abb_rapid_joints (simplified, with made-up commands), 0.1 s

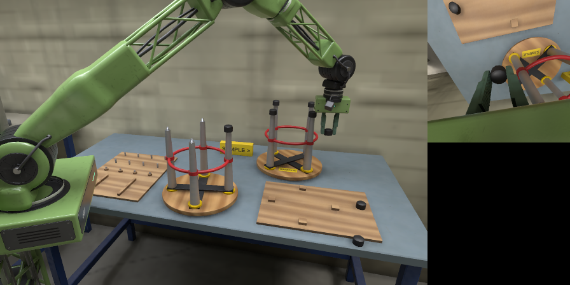R joints -8 51 77 0 52 -56, 1011 128 198, 1 1 -100, -90 44 0, 29. Torso joints 655. Base. Camera 361 -764 584, 22 90 -37, 97 -24 -2
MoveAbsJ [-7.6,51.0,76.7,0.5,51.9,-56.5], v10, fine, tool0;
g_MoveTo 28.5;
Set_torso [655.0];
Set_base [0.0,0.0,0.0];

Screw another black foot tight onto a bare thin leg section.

MoveAbsJ [-8.6,46.9,83.2,0.4,50.2,-67.4], v400, fine, tool0;
g_MoveTo 1.1;
